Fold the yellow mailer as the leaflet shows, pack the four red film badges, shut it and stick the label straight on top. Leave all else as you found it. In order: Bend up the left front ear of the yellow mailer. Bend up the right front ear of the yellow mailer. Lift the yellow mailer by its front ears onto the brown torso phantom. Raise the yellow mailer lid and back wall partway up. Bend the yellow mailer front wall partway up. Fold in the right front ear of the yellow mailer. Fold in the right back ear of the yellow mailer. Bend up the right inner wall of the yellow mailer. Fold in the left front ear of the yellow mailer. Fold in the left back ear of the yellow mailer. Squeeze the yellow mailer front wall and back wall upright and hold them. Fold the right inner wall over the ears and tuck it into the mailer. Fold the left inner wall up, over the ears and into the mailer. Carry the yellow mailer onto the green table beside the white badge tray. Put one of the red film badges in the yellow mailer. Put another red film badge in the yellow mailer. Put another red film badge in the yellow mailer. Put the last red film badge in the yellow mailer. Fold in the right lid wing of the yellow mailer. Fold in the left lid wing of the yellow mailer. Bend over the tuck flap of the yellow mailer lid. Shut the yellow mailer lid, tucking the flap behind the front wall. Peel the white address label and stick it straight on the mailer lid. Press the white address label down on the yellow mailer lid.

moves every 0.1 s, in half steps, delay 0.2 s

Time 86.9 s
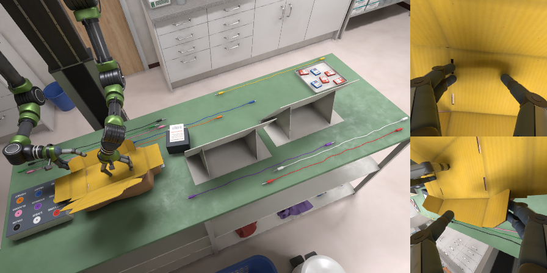C554 R326729392556582513420557481090t500446645i512553647m488553647e259692465 L375742384507599489407502464081t500549646i512451647m488452647e367684480

R566466490
R568476500 Lt500506500
R568496500500500500500i500498500 Lm500495501
R564516500i500499500m500498500 Lm500495501
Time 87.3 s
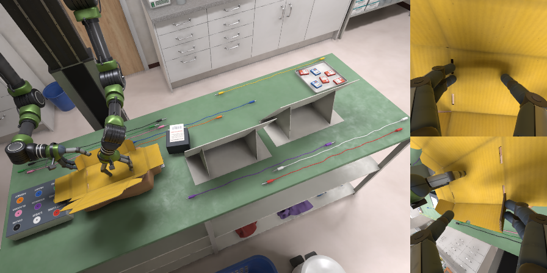C554 R337723390556582513420557481091t500446645i512554647m488555647e261692460 L375742384506599489407502464081t500549646i512451647m488452646e367684480

R556534506 Lt500507500
R548542515m500497500 Lm500494501
R537540525
R523534527
